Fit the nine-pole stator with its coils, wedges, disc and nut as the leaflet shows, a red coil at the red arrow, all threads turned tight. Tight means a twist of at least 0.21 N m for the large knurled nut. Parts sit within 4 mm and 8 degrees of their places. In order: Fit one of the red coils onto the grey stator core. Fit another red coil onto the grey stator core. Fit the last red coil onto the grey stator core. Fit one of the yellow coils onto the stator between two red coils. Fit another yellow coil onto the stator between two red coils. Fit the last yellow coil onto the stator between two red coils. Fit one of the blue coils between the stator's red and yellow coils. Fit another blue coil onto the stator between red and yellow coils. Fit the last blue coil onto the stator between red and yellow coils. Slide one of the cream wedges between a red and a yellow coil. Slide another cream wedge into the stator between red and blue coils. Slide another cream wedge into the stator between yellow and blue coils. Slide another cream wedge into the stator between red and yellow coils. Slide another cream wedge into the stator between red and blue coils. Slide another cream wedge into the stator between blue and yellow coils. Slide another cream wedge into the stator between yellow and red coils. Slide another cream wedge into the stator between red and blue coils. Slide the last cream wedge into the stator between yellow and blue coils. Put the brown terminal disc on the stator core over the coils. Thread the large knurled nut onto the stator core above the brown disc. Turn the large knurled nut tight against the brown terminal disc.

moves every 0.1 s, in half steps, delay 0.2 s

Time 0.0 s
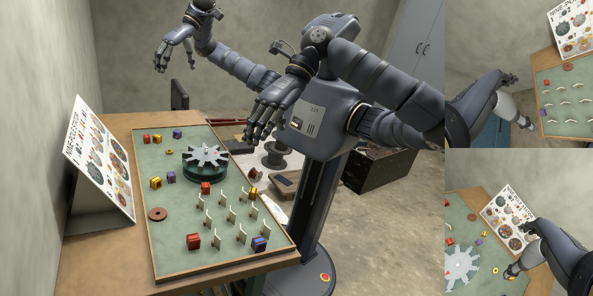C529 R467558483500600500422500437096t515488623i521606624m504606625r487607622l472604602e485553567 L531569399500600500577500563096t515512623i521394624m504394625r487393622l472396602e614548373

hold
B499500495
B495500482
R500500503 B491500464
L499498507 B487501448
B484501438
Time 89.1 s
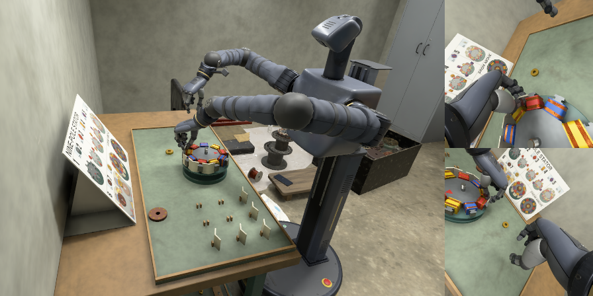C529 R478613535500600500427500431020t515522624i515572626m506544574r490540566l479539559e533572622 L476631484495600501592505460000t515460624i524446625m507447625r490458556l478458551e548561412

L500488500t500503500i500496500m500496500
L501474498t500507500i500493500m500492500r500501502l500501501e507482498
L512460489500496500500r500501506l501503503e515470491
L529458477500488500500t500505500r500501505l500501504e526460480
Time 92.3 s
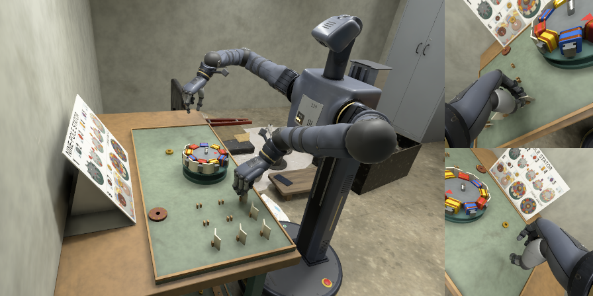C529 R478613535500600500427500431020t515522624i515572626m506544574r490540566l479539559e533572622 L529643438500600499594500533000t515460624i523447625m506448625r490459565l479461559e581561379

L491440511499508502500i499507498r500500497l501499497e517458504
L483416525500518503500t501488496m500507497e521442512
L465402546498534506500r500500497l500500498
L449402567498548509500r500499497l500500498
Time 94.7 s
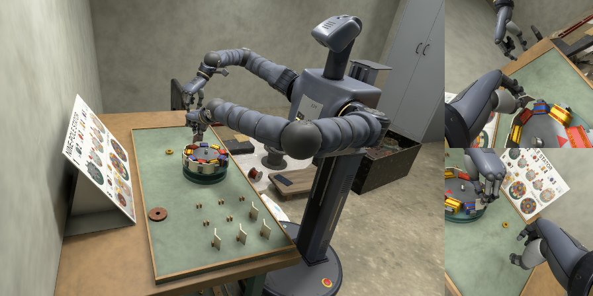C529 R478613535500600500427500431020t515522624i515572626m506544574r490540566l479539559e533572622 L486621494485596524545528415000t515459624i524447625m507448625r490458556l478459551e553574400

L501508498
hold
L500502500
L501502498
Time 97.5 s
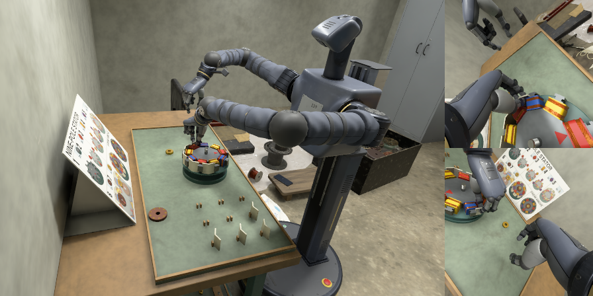C529 R478613535500600500427500431020t515522624i515572626m506544574r490540566l479539559e533572622 L485631495494600504543506410000t515459624i524447625m505448625r489457555l478458550e547572410

L500488500t500503500i500497500m500497500
L503472497t500504500i500496500m500496500
L508454486500492500500t500507500i500494500m500492500r500502504l501502503
L520446472498484499500i500495500r500501503l500501503e527444476
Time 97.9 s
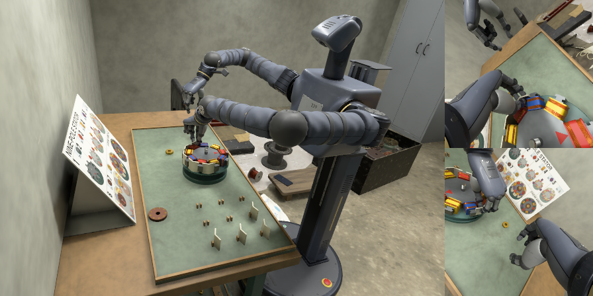C529 R478613535500600500427500431020t515522624i515572626m506544574r490540566l479539559e533572622 L485628495494600504543506410004t515463624i524444625m505445625r489457555l478458550e547570410

L537460448498470499500i500496500m501495500r500502507l500501504
L552480426500458497500r500501504l500501502
L560494412500452497500l501502504
L563498409500450497500r500500502e577434452
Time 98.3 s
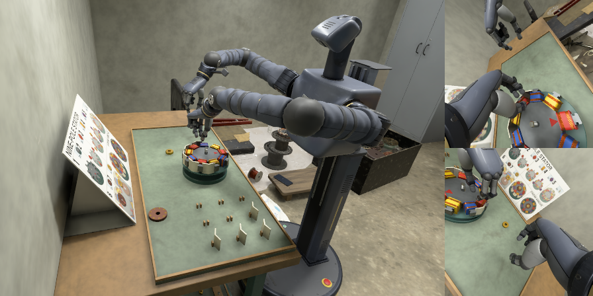C529 R478613535500600500427500431020t515522624i515572626m506544574r490540566l479539559e533572622 L492620484494600502561505421015t515468624i524438625m506438625r490459562l478460555e556557401

L564504411500448497500l501501503
L564512411500448497500r500500502
L563524409501448496500r500500502l501500502
L562532406499446494500
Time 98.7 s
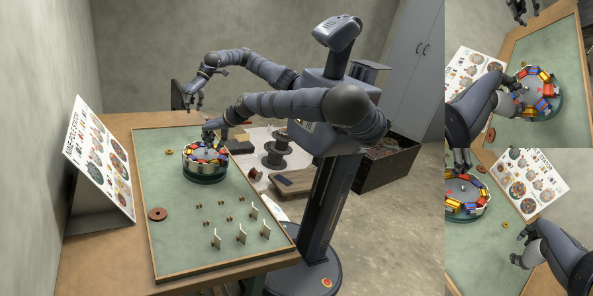C529 R478613535500600500427500431020t515522624i515572626m506544574r490540566l479539559e533572622 L506621464495600500586505450016t515468624i524438625m506438625r490459564l479461558e573547390

L561536405499446494500r500500501e564524452
L562538406500448497500r500500501e569526455
L563538409500448497500e571536457
L561536408500448497500e575558455
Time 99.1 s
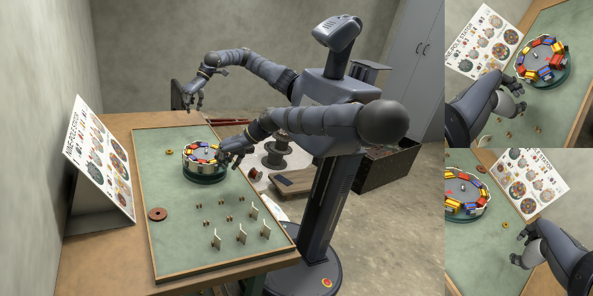C529 R478613534500600500427500431020t515522624i515572626m506544574r490540566l479539559e533572622 L519628444497600500599503487016t515468624i524438625m506438625r490459566l479461560e588552379

L558536408501448496500e577566459
L556536414501452496500e575568468
L544526435498464496500e558550480
L528518459497476497500
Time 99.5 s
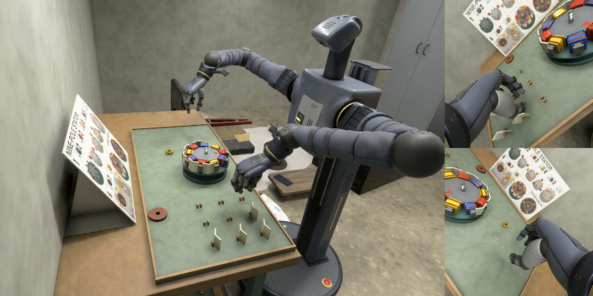C529 R478613534500600500427500431020t515522624i515572626m506544574r490540566l479539559e533572622 L532636425499600501597501524016t515468624i524438625m506438625r490459566l479461560e606566370

L511508480
L502504494
hold
hold
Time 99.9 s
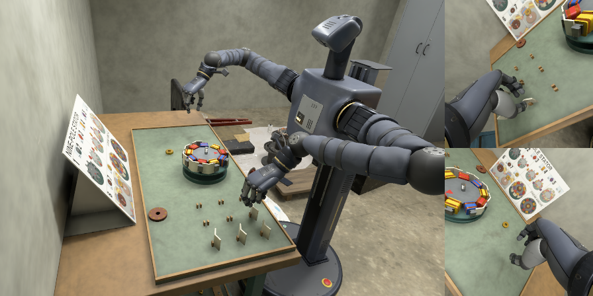C529 R478613535500600500427500431020t515522624i515572626m506544574r490540566l479539559e533572622 L536638420499600500594501534016t515468624i524438625m506438625r490459566l479461560e611569368

L501514498t500497500i500503500m500504500
L501528498501502498500i500504500m500505500
L500528500t500497500m500505500
L500518500t500497500i500504500m500505500
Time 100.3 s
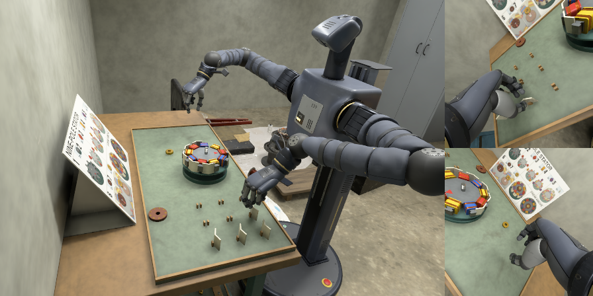C529 R478613535500600500427500431020t515522624i515572626m506544574r490540566l479539559e533572622 L536641420500600500594500533011t515466624i524440625m506441625r490459566l479461560e610571368

L502508501t500497500i500504500m500505500
Lt500497500i500504500m500505500
Lt500497500i499505500m500504499
Lt500497500i499504500m500503499
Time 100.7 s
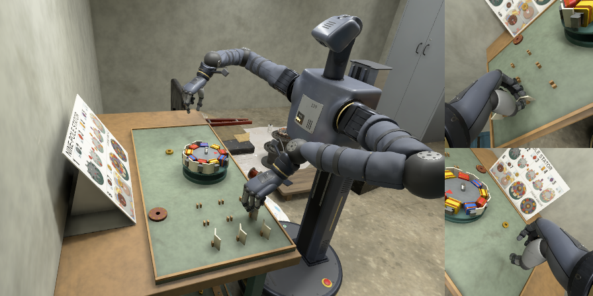C529 R478613535500600500427500431020t515522624i515572626m506544574r490540566l479539559e533572622 L536644420500600500594500533002t515463624i524445625m506447626r490459566l479461560e609572368

Lt500498500i500504500m500501500
L500498500t500497499i500501499m500502499r500500499
L500486500t501492497i499502498m499504498r500500497l500500498
L499468502500502500500t501488496i498504498m499506497l501500497
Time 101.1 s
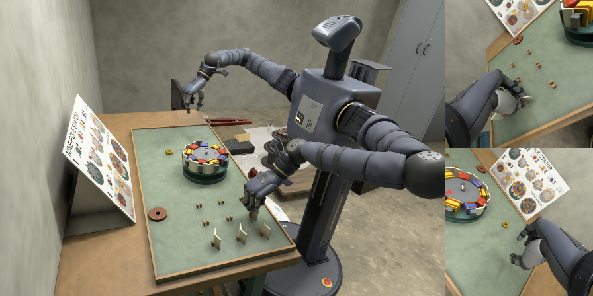C529 R478613535500600500427500431020t515522624i515572626m506544574r490540566l479539559e533572622 L536643420500600500594500533000t515462624i524448626m506448626r490459566l479461560e609572368

L496440512499510502500r500500497
L489418527497520503500i499506498m500506497r500500497l501499497e507460503
L477410548499538504500i499507497m500507497e491456511
L465418569499554507500t501489496r500500497l500500498e480456512
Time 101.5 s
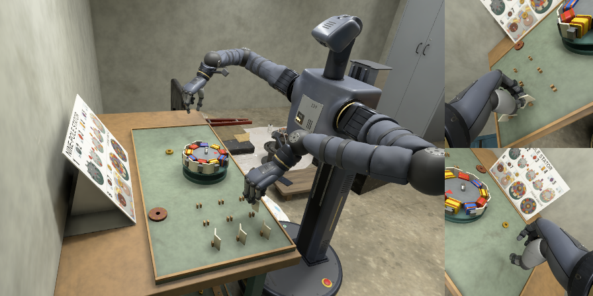C529 R478613534500600500427500431020t515522624i515572626m506544574r490540566l479539559e533572622 L535632422499600499597501526000t515460624i523447625m506449625r490459562l479461556e611567369

L459442583501564508500t501488496l500500498e464466512
L458468587501570508500r500499497l500500498e453476514
L458488587502570510500l500499498e445486515
L457498586505570509500r500499498l500499498e438492517
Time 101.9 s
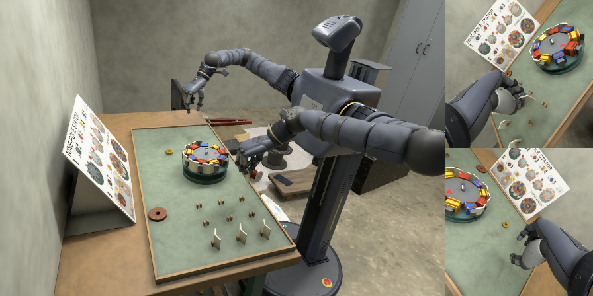C529 R478613535500600500427500431020t515522624i515572626m506544574r490540566l479539559e533572622 L527619439494600501598506481000t515460624i524448625m506449625r490459559l479461553e604559372

L457502586508570509500e431496522
L457502586508570509500r500499498l500499499e422506527
L455502585507570508500
L454502586508570506500
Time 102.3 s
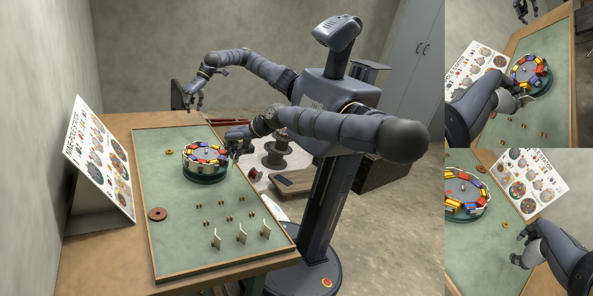C529 R478613535500600500427500431020t515522624i515572626m506544574r490540566l479539559e533572622 L517618458490599509575513435000t515460624i524448625m506449625r490458557l478459552e589558376

L454504586511570506500
L454504586512570504500
L454502586510570503500
L455502585510570503500e397570589
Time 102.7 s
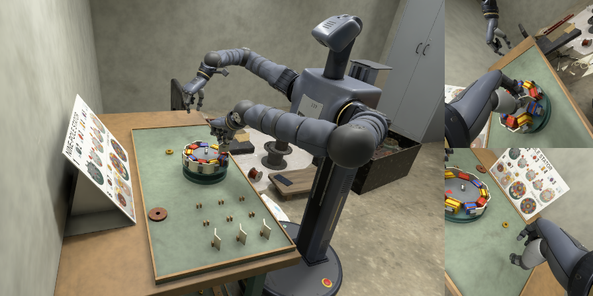C529 R478613534500600500427500431020t515522624i515572626m506544574r490540566l479539559e533572622 L508618477494598519532520407000t515460624i524448625m506449625r490458556l478459551e568571385

L461506577509560502500e413552592
L470510560509548502500e434534585
L482514535504530501500e463526555
L492512514502512501500e484516526
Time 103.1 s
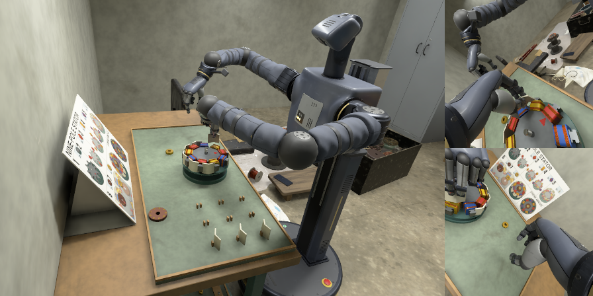C529 R478614535500600500427500431020t515522624i515572626m506544574r490540566l479539559e533572622 L500620494504596527488527404000t515460624i524448625m506449625r490458556l478459551e549583405

L500510503502502501500e494508508
Re502496501
L500500500500500500500
hold
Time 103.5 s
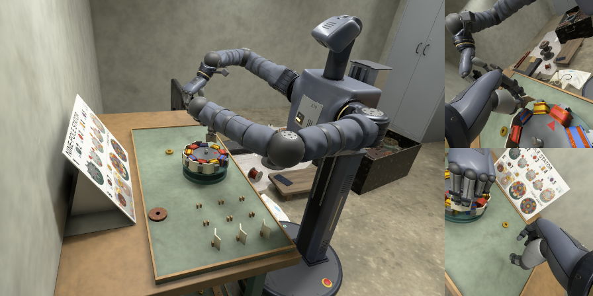C529 R478613534500600500427500431020t515522624i515572626m506544574r490540566l479539559e533572622 L499621496505596528483528406000t515460624i524448625m506449625r490458556l478459551e547585408

hold
L500504497501506506500
L500508497500512510500
L501510498
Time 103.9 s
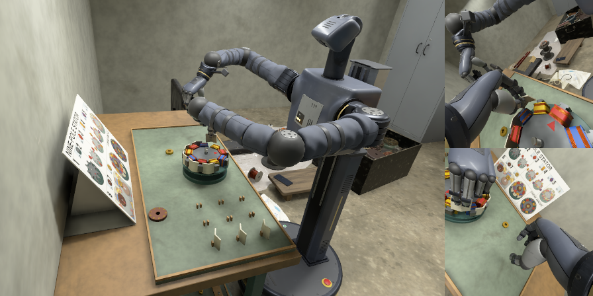C529 R478613535500600500427500431020t515522624i515572626m506544574r490540566l479539559e533571622 L499622496504596528481528406000t515460624i524448625m506449625r490458556l478459551e547585408

L502508501
hold
L501502498
L500502497
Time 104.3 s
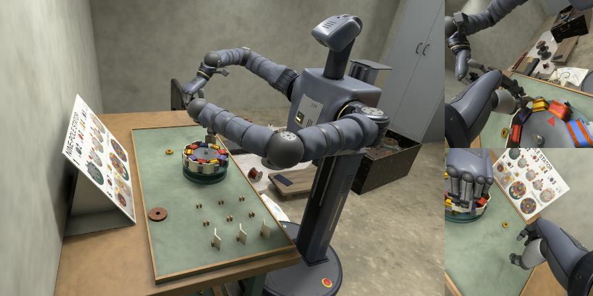C529 R478613535500600500427500431020t515522624i515572626m506544574r490540566l479539559e533571622 L499623496502596527477527407000t515460624i524448625m506449625r490458556l478459551e547586409

L501504498499500502500
L501504506487500503500
L502506510479500504500
L502502510485500503500
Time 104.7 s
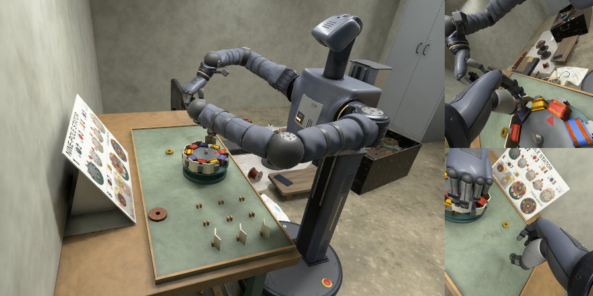C529 R478613534500600500427500431020t515522624i515572626m506544574r490540566l479539559e533571622 L499624496502597524477524406000t515460624i524448625m506449625r490458556l478459551e547585409

hold
hold
L500500497t501488495i498505498m499507496r500499499l500499500
hold
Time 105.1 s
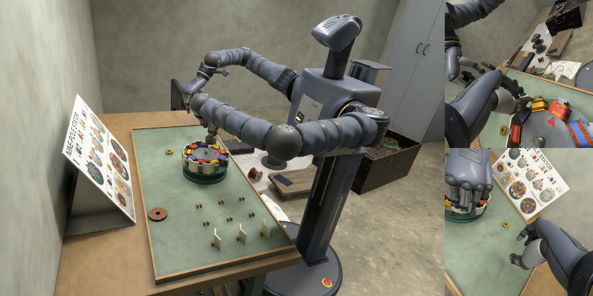C529 R478613535500600500427500431020t515522624i515572626m506544574r490540566l479539559e533571622 L499625497500599517476517404000t515460624i524448625m506449625r490458556l478459551e546582411

hold
L501504506489500501500
L501512508478500502500
L502518510479500504500
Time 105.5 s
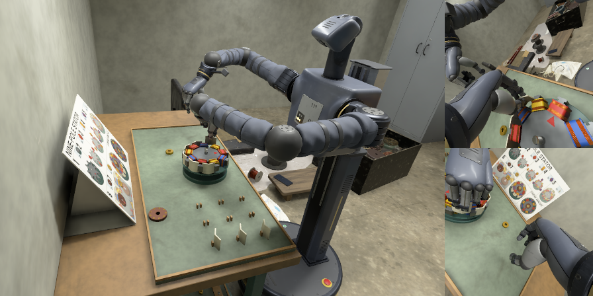C529 R478613534500600500427500431020t515522624i515572626m506544574r490540566l479539559e533571622 L499625497500599514476514404000t515460623i523448625m506449625r490457556l478458551e545581412

L502522507487500503500
L502522501
L500518497
L500512500
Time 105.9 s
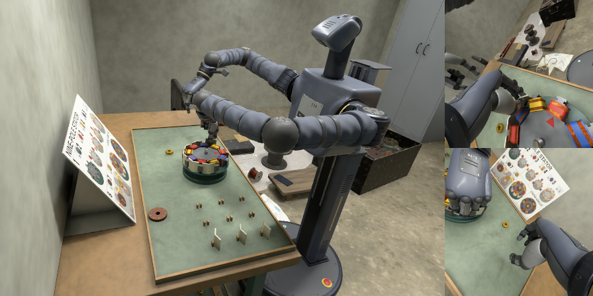C529 R478613535500600500427500431020t515522624i515572626m506544574r490540566l479539559e533571622 L499629498498600504476503403000t515460623i523448625m506449625r490457556l478458551e544579415

L500506500
Le499494502
hold
hold
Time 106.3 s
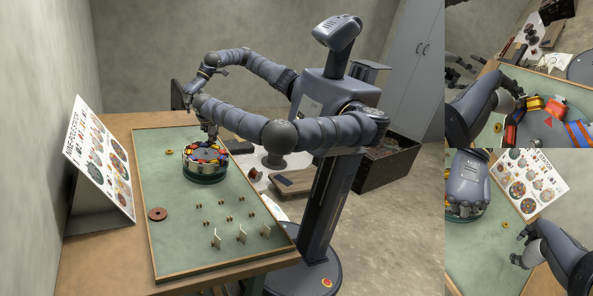C529 R478613535500600500427500431020t515522624i515572626m506544574r490540566l479539559e533571622 L499631498498600504476503403000t515460623i523448625m506449625r490457556l478458551e544580415

hold
L500502500t500494498i500503499m500504498
Lt501500500i500501500m500501500
Lt500501500i500498500m500498500
Lt500502500i500497500m500497500
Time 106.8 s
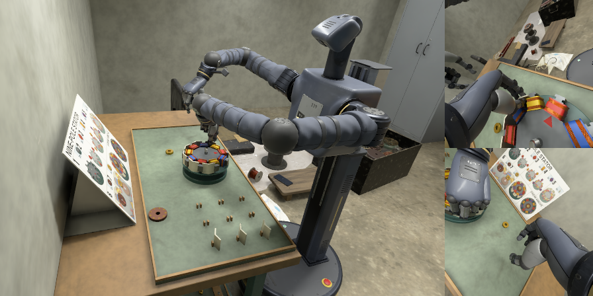C529 R478613535500600500427500431020t515522624i515572626m506544574r490540566l479539559e533571622 L499631498498600504476503403000t515461624i524448625m506449625r490457556l478458551e544579415

L500492500t500503500i500496500m500496500
L501478498t500507500i500493500m500490500r500501502l500501501
L504466488500492500500t500506500i500493500r500504503l501502505
L508466471500482500500t500503500m500494500r500502506l500501503
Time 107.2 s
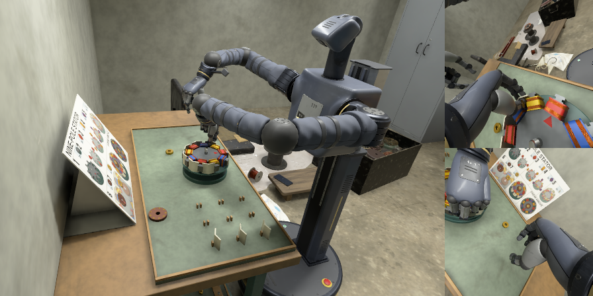C529 R478613535500600500427500431020t515522624i515572626m506544574r490540566l479539559e533571622 L499630498498600504476503403004t515464624i524444625m506445625r490457556l478458551e544579415

L515476443500468500500r500501504l501501505e537470438
L521492419498454499500t500500501r500500503l501501504e558468415
L525498405498444499500r500500502e575466406
L529500400500440500500t500501500r500500502l500501502e583466413
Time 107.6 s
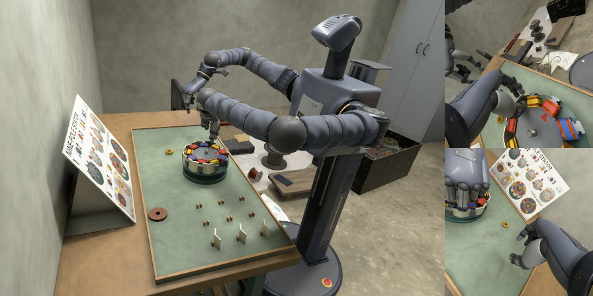C529 R478613535500600500427500431020t515522624i515572626m506544574r490540566l479539559e533571622 L501624489497600503494503400015t515468624i524438625m506438625r490460561l478460556e552573402

L529500400500440500500r500500502e592462420
L527498399500440497500r500500502l500500501
L527498399500440497500r500500502
L526500400498440499500r500500502
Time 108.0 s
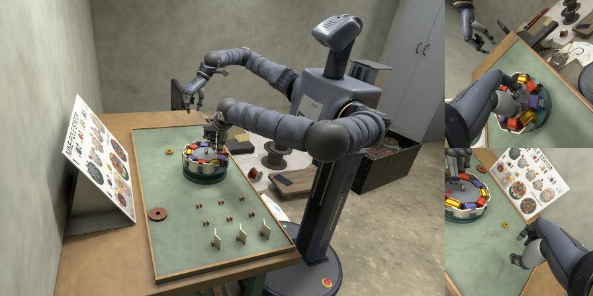C529 R478613534500600500427500431020t515522624i515572626m506544574r490540566l479539559e533571622 L507624467497600501537503407016t515469624i524438625m506438625r490460564l478461559e571565384

L526504400498440499500e590472462
L527508399500438497500
L527514399500438497500
L527522399500440497500
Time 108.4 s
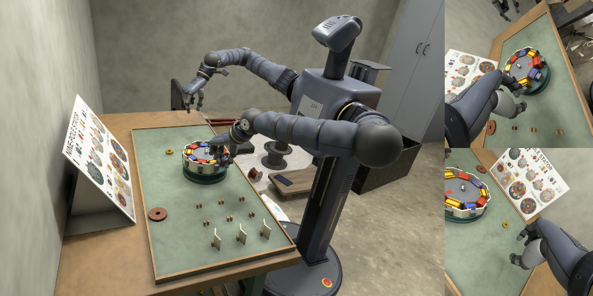C529 R478613534500600500427500431020t515522624i515572626m506544574r490540566l479539559e533571622 L513625445497600500574502433016t515469624i524438625m506438625r490460566l479461559e591560375

L525526399500440497500
L526528398500438497500e564522485
L527530399498438499500e561524488
L526528400498440499500
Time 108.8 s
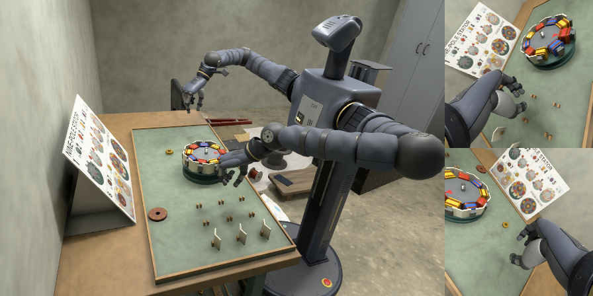C529 R478613534500600500427500431020t515522624i515572626m506544574r490540566l479539559e533571622 L518630423499600500596501473016t515469624i524438625m506438625r490460566l479461559e607565370

L524528404500442497500e549538490
L523526408500446497500
L517520431498460499500
L511512458498474499500
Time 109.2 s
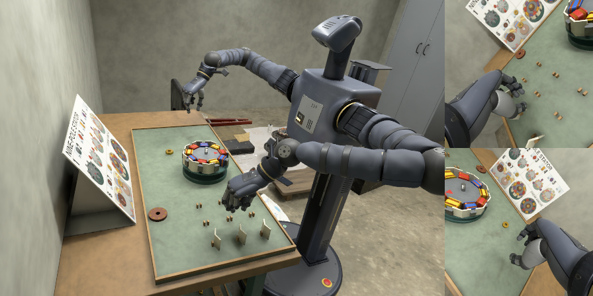C529 R478613535500600500427500431020t515522624i515572626m506544574r490540566l479539559e533571622 L524636402500600500599500517016t515469624i524438625m506438625r490460566l479461559e618572367

L505506481
hold
L500500500500500500500
hold
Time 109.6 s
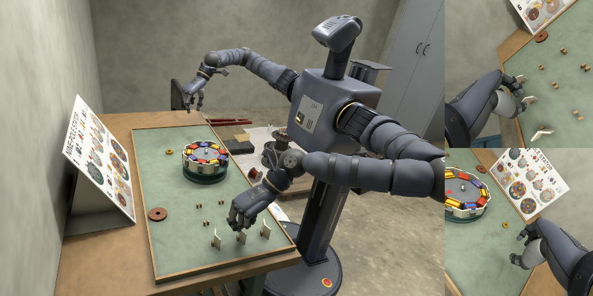C529 R478613535500600500427500431020t515522624i515572626m506544574r490540566l479539559e533571622 L526638394501600500594499533016t515469624i524438625m506438625r490460566l479461559e620574367

Li500499500
L497500503
L495504506
L495510503
L499514502
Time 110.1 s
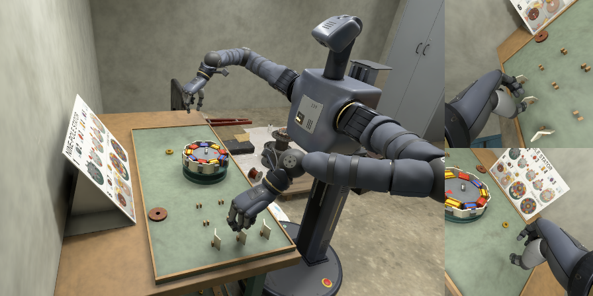C529 R478613535500600500427500431020t515522624i515572626m506544574r490540566l479539559e533571622 L525639394501600500594499533017t515469624i524437625m506438625r490460566l479461559e620573367

L500518500
L502518501
L500514500
L500508500
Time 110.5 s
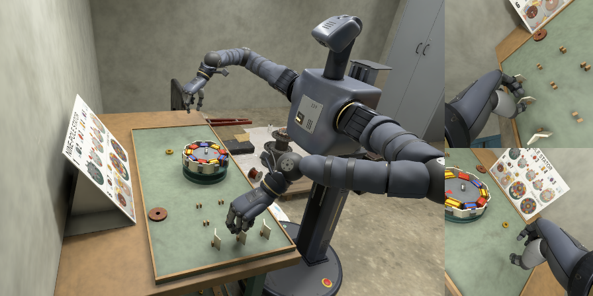C529 R478613534500600500427500431020t515522624i515572626m506544574r490540566l479539559e533571622 L525642394501600500594499533017t515469624i524437625m506438625r490460566l479461559e618574367

L500504500
hold
hold
L500502500t500497500i500503500m500504500
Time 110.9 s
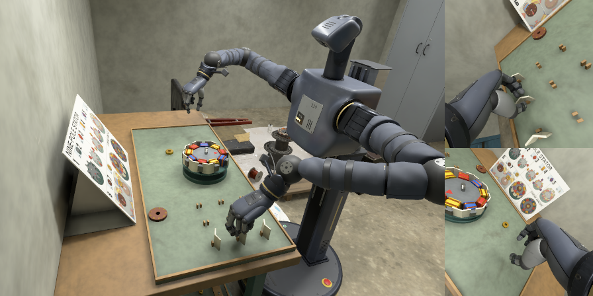C529 R478613535500600500427500431020t515522624i515572626m506544574r490540566l479539559e533571622 L525643394501600500594499533017t515469624i524437625m506438625r490460566l479461559e618575367

Lt500496500i500504500m500505500
Lm500505500
Lt500497500i500504500m500505500
Lt499497500i500504500m500505500
Lt499497500i500504500m500505500
